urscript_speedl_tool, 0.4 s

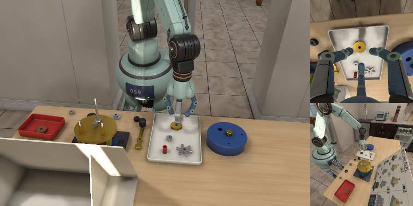R 86 599 796, -1 100 0, 76 1 -65, 46, tips 0 -31 147, 27 16 146, -27 15 146. Base. Camera 661, 0 57 82, 100 0 0

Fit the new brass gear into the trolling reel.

speedl(in_tool([0.001, 0.001, 0.009, 0.00, 0.00, 0.00]), a=5)
rq_move(172)
set_thumb([0.000, 0.000, 0.000])
set_index([0.000, 0.000, 0.000])
set_middle([0.000, 0.000, 0.000])
set_base([0.000, 0.000, 0.000])
